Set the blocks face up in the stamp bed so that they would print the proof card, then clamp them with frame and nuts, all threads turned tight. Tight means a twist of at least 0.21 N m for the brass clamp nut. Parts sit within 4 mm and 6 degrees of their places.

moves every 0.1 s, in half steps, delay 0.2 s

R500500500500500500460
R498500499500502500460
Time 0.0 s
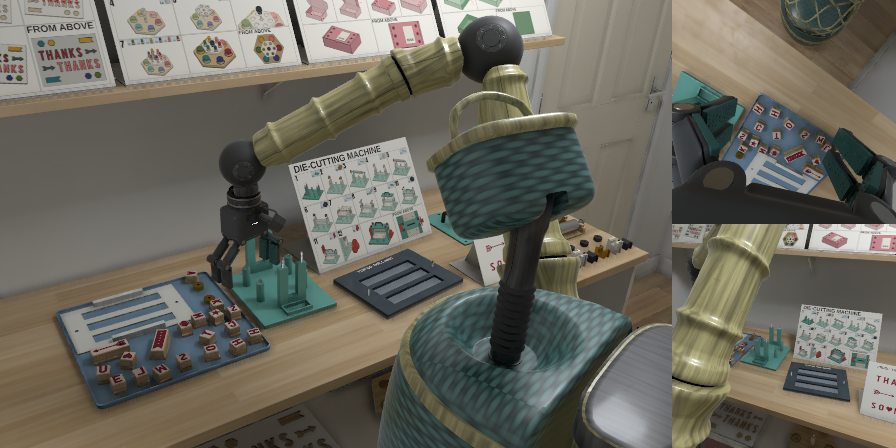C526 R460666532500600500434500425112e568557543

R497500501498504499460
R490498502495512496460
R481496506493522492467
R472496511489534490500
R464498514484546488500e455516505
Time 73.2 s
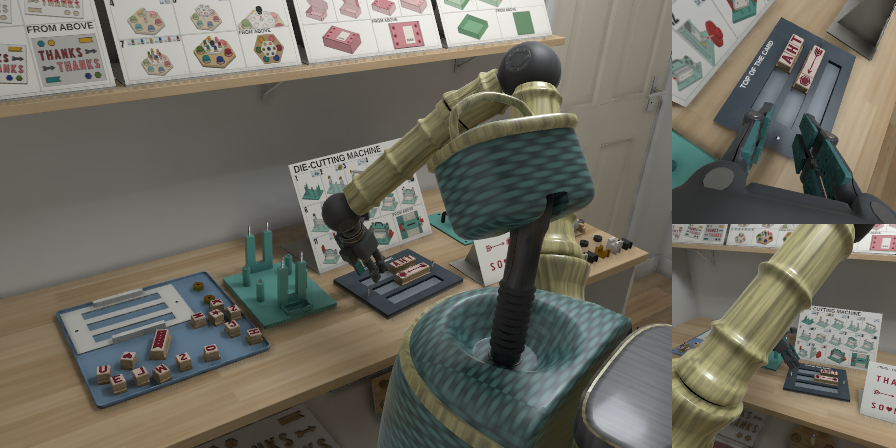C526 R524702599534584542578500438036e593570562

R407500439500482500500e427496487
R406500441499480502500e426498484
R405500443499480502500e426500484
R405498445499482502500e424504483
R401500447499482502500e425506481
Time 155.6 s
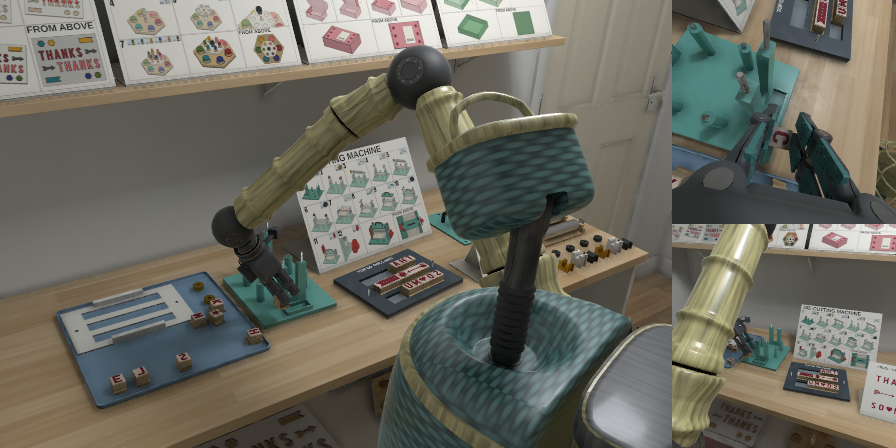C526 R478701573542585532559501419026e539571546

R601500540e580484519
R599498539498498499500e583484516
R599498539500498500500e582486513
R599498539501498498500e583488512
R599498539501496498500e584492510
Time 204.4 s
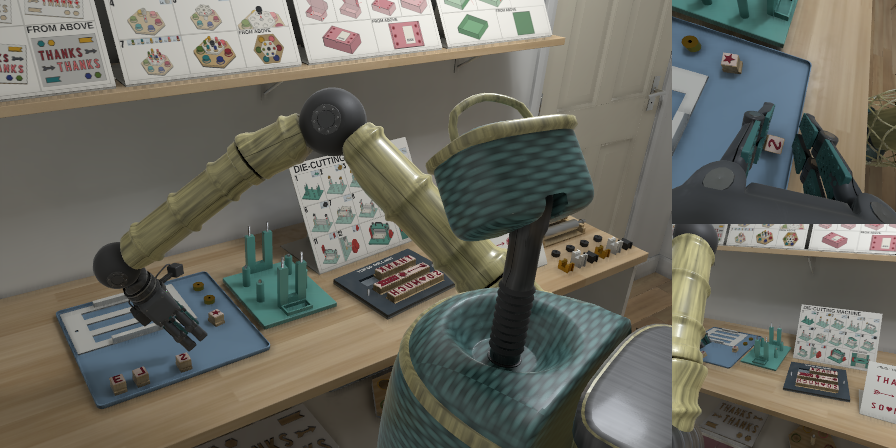C526 R428703531546585528553500415036e500585521

hold
hold
R500500500
hold
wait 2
R501510498
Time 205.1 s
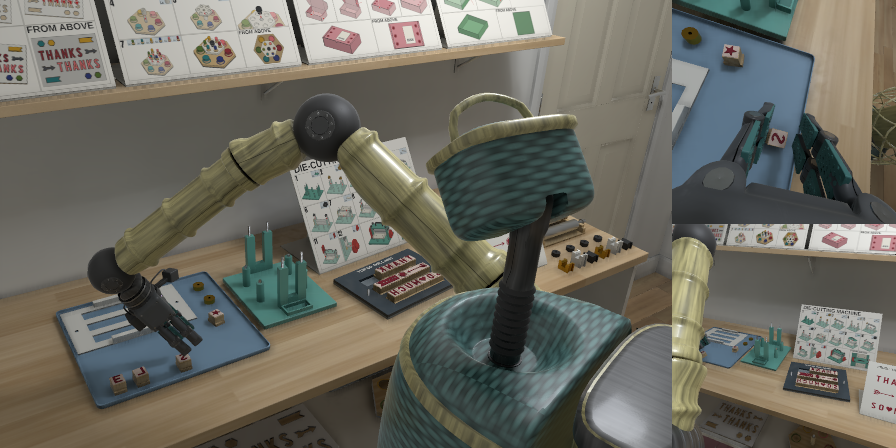C526 R426705530545585528553500415036e498587521

R501520498e495512506
R498528499e492516507
R498532499e488518505
R501528498
R501518498
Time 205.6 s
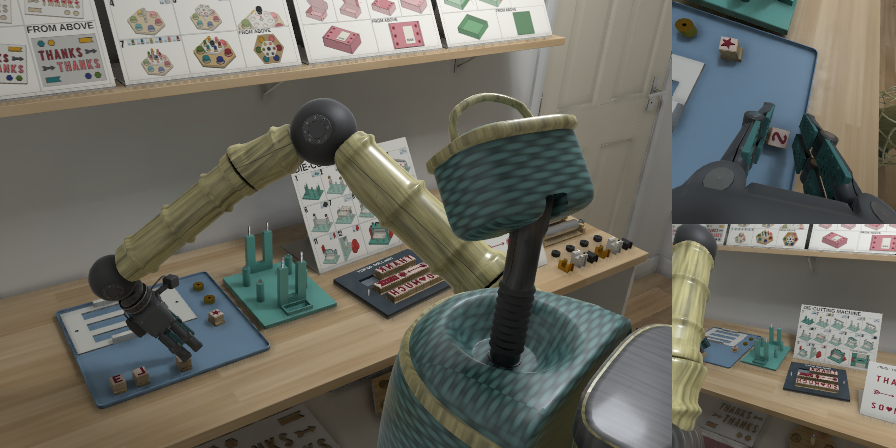C526 R426710530545585528553500415036e497589522

R500508500
R500504500
R500502500500500500464
hold
hold
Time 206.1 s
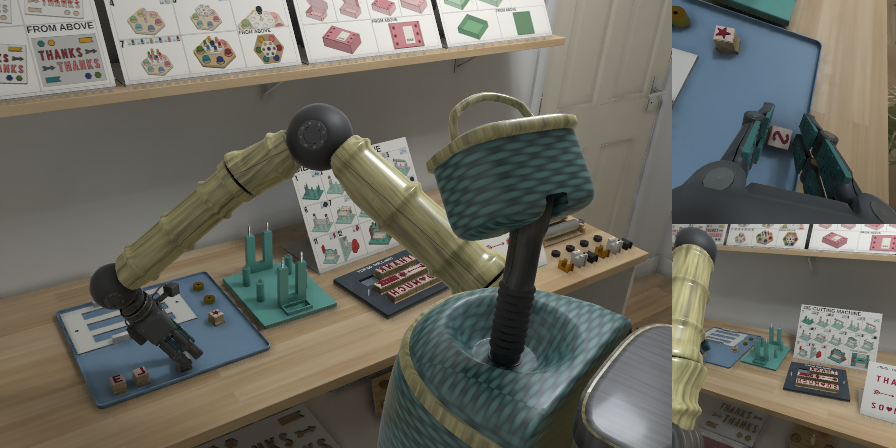C526 R426713530545585528553500415036e495592522

hold
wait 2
R500492500
R500484500
R500470500
R503456499
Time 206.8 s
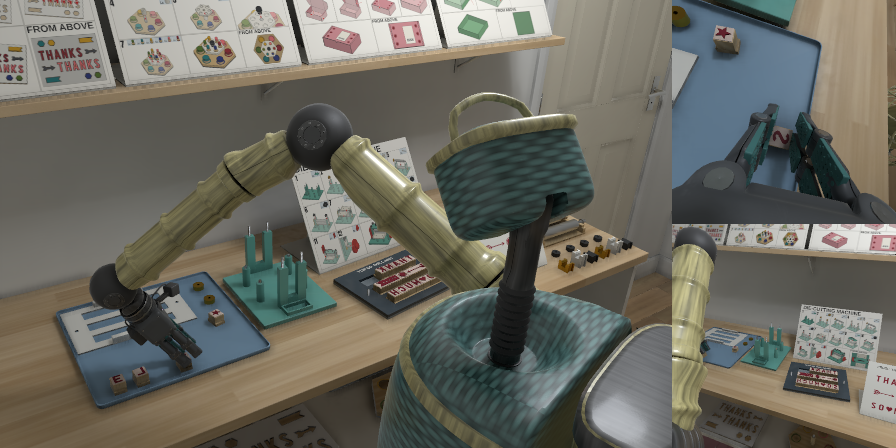C526 R426713530546585528553500415026e495591522

R504452500
R512456503
R529470514e531474513
R550486524500498500500e541472525
R571496537e551466532
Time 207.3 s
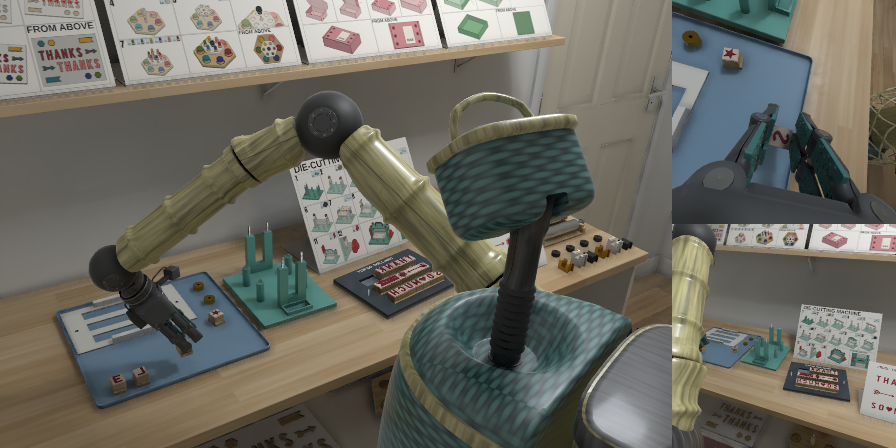C526 R427702530545585528553500415026e500585521

R585498544500498500500e559462533
R590498548500496500500e565464536
R591498551e565468536
R591498555500498500500e567470535
R588500556501496498500e566474534
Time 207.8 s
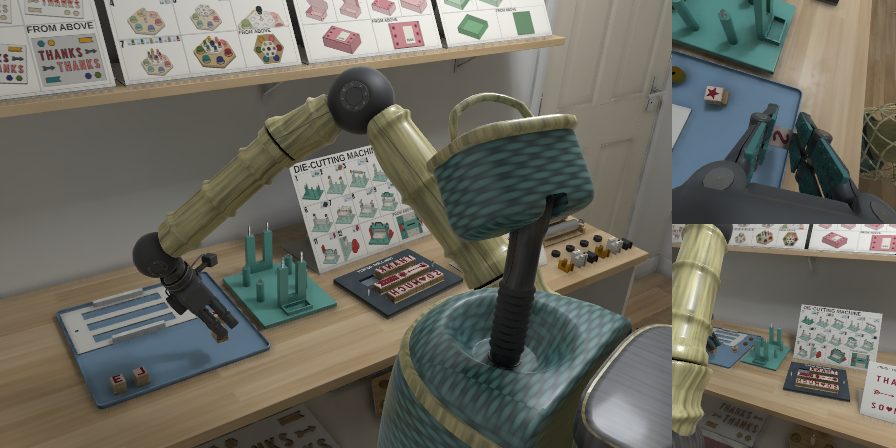C526 R447701541544585529555501416026e514576529

R588498556
R587498560501498498500
R584498561500496500500
R583498563e572486535
R579498565500498500500e571492537
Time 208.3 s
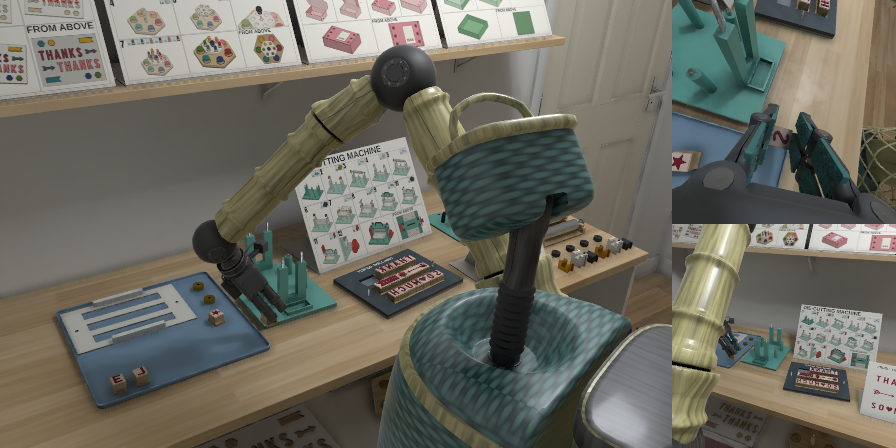C526 R471701556543585531557501418026e533568538

R578500569501496498500e568492533
R578500569501496498500
R575500570
R573498573500498500500e569498527
R572498575500496500500e570502530
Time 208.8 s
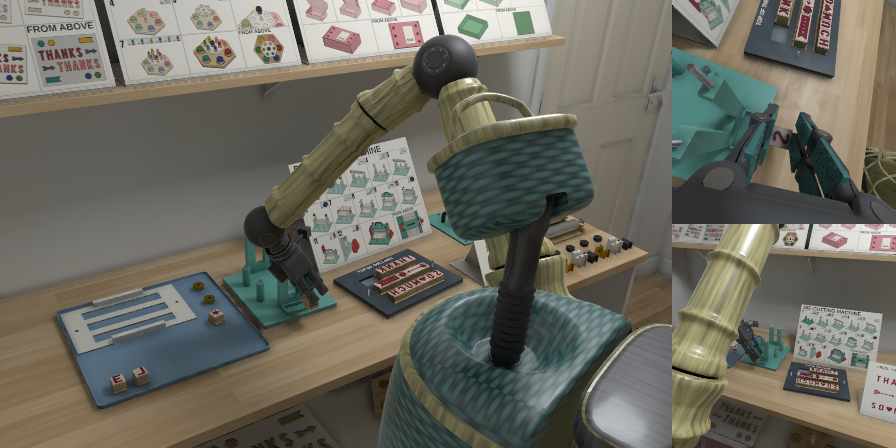C526 R493701575542585532560500420026e552566548

R570498576e567504526
R567498577503496499500e564506524
R565498581503496499500
R564498582500496500500
R561500581e557514521
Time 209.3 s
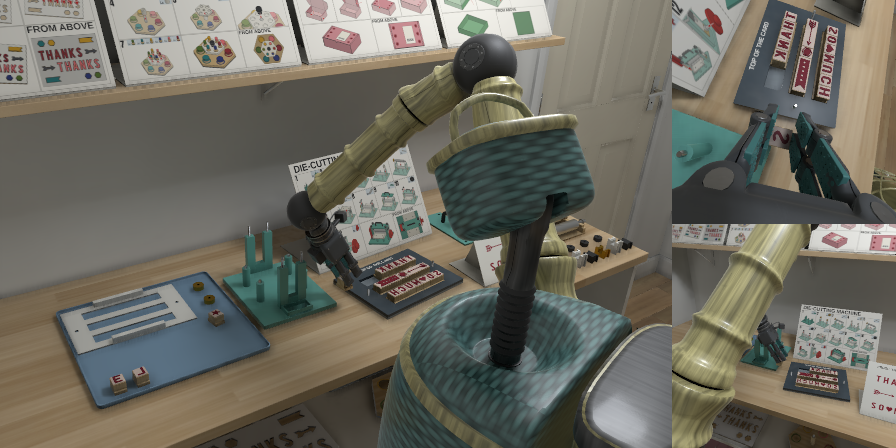C526 R513701596541585533562500422026e572566555

R555502575503498499500e549516522
R543504563503498499500
R528508543
R514508522501498498500
R505508509
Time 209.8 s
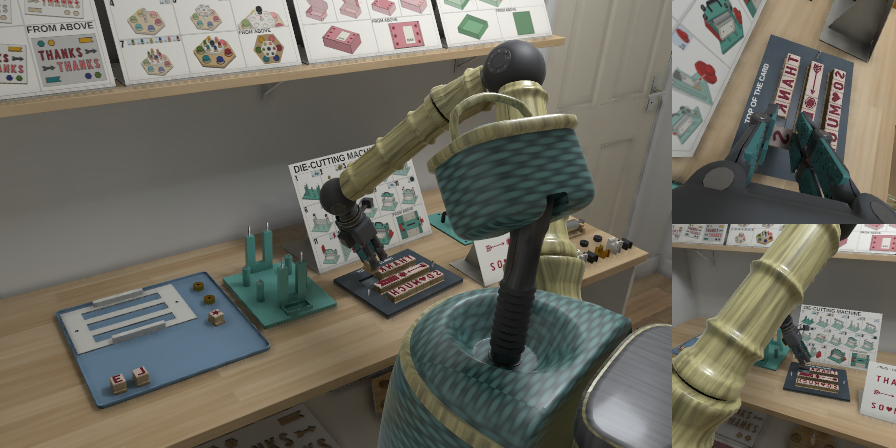C526 R529702617540585534564500423026e586570561

R501506503
hold
R498500499
hold
hold
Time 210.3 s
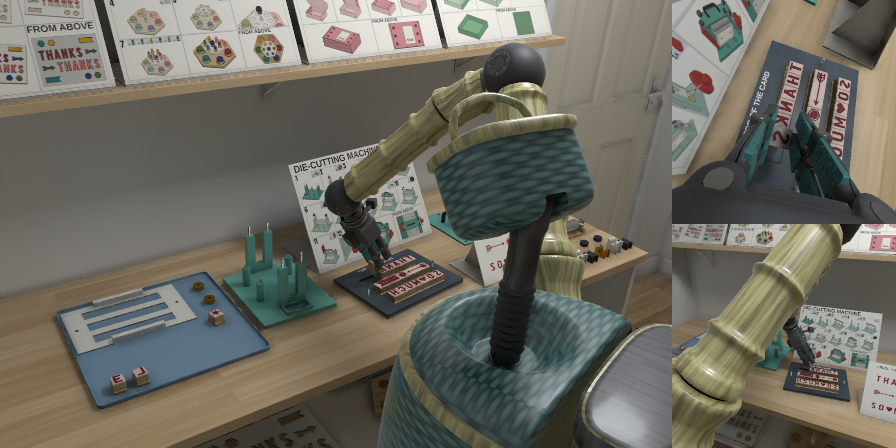C526 R531704620541585534565500424026e586571562

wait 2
R499506497506500505500
R499514497511500510500
R501520494513500511500
R503522495514500513500e505498498
R504522497511498510500e505502503
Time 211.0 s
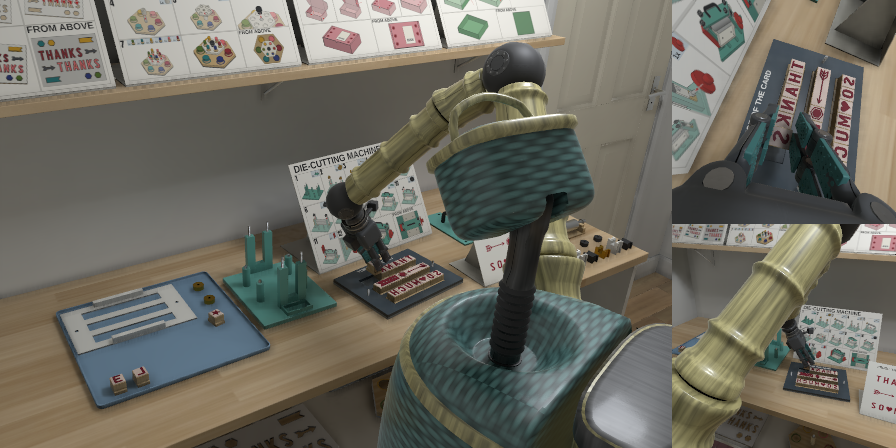C526 R531705620538585538564505424026e586571562

R504520497506498505500
R504514495
R504506495500500500500
R503504499492500494500
R497506505484502488500
